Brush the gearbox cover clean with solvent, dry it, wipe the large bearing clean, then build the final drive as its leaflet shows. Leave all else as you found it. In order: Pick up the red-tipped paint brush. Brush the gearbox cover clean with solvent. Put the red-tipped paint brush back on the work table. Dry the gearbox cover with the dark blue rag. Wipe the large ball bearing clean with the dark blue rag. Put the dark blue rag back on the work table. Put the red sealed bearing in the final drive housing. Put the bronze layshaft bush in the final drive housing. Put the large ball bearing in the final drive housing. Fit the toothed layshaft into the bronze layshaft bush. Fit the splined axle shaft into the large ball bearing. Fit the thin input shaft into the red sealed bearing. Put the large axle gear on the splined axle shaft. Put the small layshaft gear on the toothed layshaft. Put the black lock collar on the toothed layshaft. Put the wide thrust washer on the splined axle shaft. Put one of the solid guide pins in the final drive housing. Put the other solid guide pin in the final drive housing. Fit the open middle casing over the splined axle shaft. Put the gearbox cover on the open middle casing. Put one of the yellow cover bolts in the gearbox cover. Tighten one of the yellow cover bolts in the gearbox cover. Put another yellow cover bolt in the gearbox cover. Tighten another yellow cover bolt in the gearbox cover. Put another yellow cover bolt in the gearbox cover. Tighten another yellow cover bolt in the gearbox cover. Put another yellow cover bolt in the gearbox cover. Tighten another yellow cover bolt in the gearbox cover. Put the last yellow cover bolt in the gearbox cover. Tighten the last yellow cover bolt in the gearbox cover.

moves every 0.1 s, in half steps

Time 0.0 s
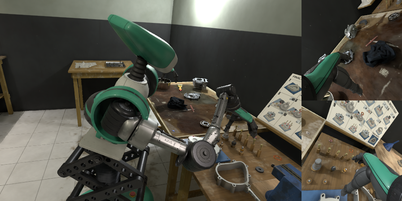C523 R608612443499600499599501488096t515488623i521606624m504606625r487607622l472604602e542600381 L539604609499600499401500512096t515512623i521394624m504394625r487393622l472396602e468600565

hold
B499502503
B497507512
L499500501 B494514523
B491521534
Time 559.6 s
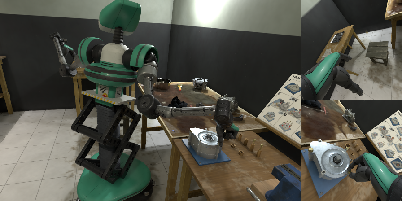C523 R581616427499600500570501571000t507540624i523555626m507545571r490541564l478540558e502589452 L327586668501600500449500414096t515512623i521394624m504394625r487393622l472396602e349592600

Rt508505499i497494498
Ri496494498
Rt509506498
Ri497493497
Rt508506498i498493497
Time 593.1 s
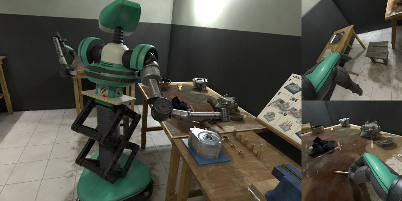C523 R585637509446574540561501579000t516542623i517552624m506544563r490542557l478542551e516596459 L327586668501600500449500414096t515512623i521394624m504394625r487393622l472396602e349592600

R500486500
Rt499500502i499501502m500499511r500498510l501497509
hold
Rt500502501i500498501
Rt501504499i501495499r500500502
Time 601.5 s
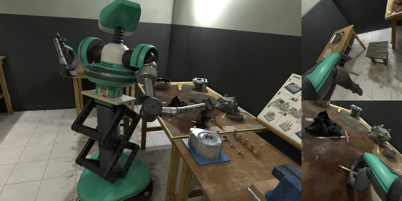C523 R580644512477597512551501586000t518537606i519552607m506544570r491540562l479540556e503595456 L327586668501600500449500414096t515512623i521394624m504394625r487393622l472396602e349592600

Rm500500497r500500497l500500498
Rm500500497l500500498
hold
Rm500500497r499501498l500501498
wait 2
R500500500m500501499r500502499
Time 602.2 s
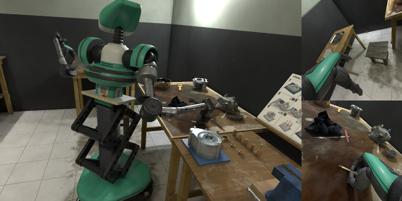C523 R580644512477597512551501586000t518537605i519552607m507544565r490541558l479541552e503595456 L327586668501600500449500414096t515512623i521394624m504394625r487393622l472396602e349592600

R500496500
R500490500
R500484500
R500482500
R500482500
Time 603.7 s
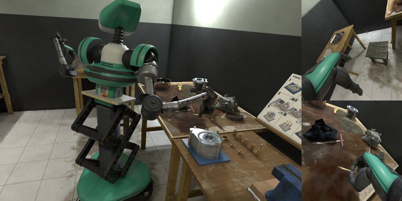C523 R582627509482598507555504583000t517537606i519551607m507545564r490542558l479541552e503591453 L327586668501600500449500414096t515512623i521394624m504394625r487393622l472396602e349592600

R517424474483512491500
R518426470481512491500
R522434464479512489500
R523440457477516486500e509484492
R524454449475518485500e506498500
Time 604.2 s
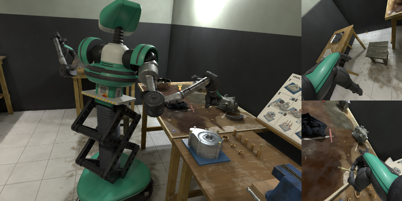C523 R588609498493599490566512574000t517537606i519551607m507545564r490542558l479541552e506584450 L327586668501600500449500414096t515512623i521394624m504394625r487393622l472396602e349592600

R525466442472518485500e500496497
R526474439471520483500e499492496
R524478437471520483500e500506503
R524482437471520483500e497508503
R523484439471520483500
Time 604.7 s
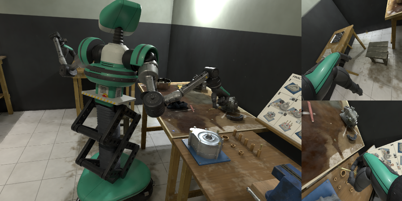C523 R595603481504594465581518557000t517537606i519551607m507545564r490542558l479541552e506585450 L327586668501600500449500414096t515512623i521394624m504394625r487393622l472396602e349592600

R518486440470518482500e489496497
R514488441470518482500e488512505
R507490445471520483500e484512503
R503494446471520483500e480502499
R497498449471520483500
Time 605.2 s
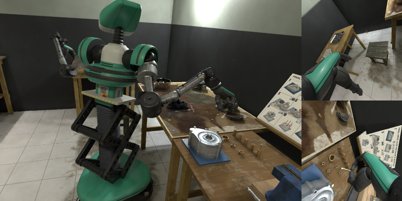C523 R598600465509580441592516537000t517537606i519551607m507545564r490542558l479541552e503586450 L327586668501600500449500414096t515512623i521394624m504394625r487393622l472396602e349592600

R493500450471520483500e471510504
R490502453471520483500e471526513
R487502455471518483500
R487504455471520483500
R485504454471520483500
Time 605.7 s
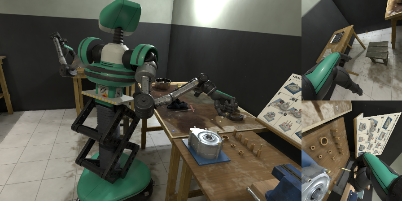C523 R595600452508561421598508516000t517537606i519551607m507545564r490542558l479541552e495589451 L327586668501600500449500414096t515512623i521394624m504394625r487393622l472396602e349592600

R485504454471520483500
R487504453471520483500
R487504453471520483500t502504499
R487506453471518483500
R489508458472516485500
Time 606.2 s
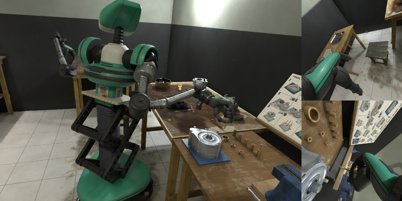C523 R591600439501538407600495499000t518538606i519552608m507545564r490542558l479541552e489589452 L327586668501600500449500414096t515512623i521394624m504394625r487393622l472396602e349592600

R490514463478514488500
R494524478488510492500e497504503
R498530491t500502499i500498499m500500501
R501520499m500500502r500500501l500500501
Rm500499503r500499502l500500502
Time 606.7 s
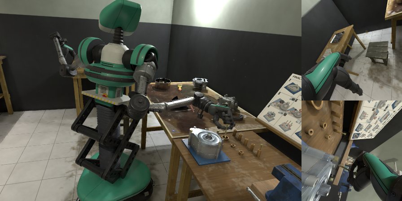C523 R590605435497530405599490493000t519538606i519552608m507544565r490542558l478541553e488591453 L327586668501600500449500414096t515512623i521394624m504394625r487393622l472396602e349592600

hold
hold
R500500503498510504500
R500500503497522508500
R503500503495530513500
R504502504496534514500
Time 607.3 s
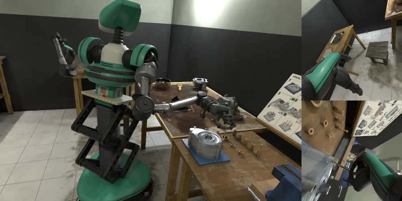C523 R589605435483528405598494481000t519538606i519552608m507544567r490541560l478541554e496593455 L327586668501600500449500414096t515512623i521394624m504394625r487393622l472396602e349592600

R504502504496534514500
R501502504497530511500
R500504503497522508500m500500501r500500501
R501506501498512504500l501499501
R500506500
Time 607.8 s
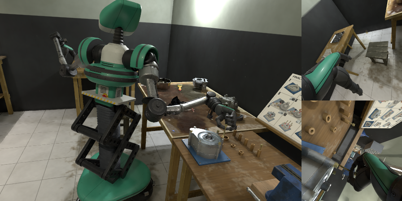C523 R589606437460522411591502459000t519538606i519552608m507543568r490541560l478541554e509596458 L327586668501600500449500414096t515512623i521394624m504394625r487393622l472396602e349592600

hold
R500500500
hold
hold
R501500499503500500500
R500500497506500500500
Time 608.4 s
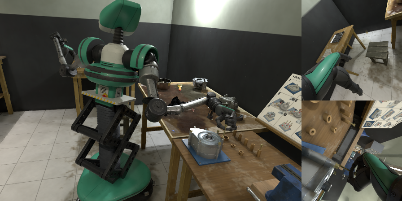C523 R589606436459523412591502459000t519538606i519552608m507543568r490541561l479540555e509596458 L327586668501600500449500414096t515512623i521394624m504394625r487393622l472396602e349592600

hold
R500502500
R500502500
R500504500
R500504500
